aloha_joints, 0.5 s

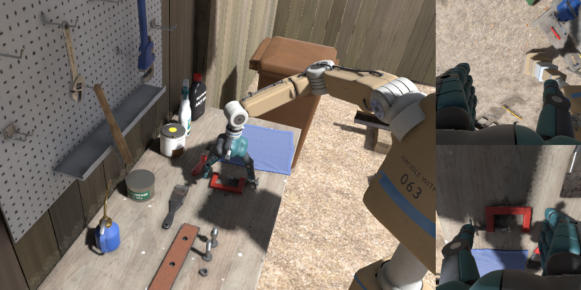R joints -22 71 89 73 -69 32, 259 -645 79, 0 0 -100, 77 -63 0, 155, tips 0 -92 181, 43 89 184, 14 89 184, -14 89 184, -43 89 184. L joints -20 146 46 147 -108 60, 376 611 714, 0 0 -100, 0 -100 0, 156, tips 0 97 180, 43 -93 183, 14 -93 183, -14 -93 183, -43 -93 183. Torso joints 720. Camera 892 346 1110, -40 -68 -61, -89 45 8
[-0.348, 2.544, 0.805, 2.565, -1.889, 1.051, 1.00, 0.000, 0.097, 0.180, 0.043, -0.093, 0.183, 0.014, -0.093, 0.183, -0.014, -0.093, 0.183, -0.043, -0.093, 0.183, -0.388, 1.242, 1.558, 1.270, -1.197, 0.553, 0.99, 0.000, -0.092, 0.181, 0.043, 0.089, 0.184, 0.014, 0.089, 0.184, -0.014, 0.089, 0.184, -0.043, 0.089, 0.184, 0.720]

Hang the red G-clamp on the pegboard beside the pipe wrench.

[-0.348, 2.543, 0.805, 2.565, -1.889, 1.051, 1.00, 0.000, 0.097, 0.180, 0.043, -0.093, 0.183, 0.014, -0.093, 0.183, -0.014, -0.093, 0.183, -0.043, -0.093, 0.183, -0.312, 1.078, 1.444, 1.129, -1.212, 0.475, 0.97, 0.000, -0.088, 0.181, 0.043, 0.089, 0.183, 0.014, 0.089, 0.183, -0.014, 0.089, 0.183, -0.043, 0.089, 0.183, 0.720]
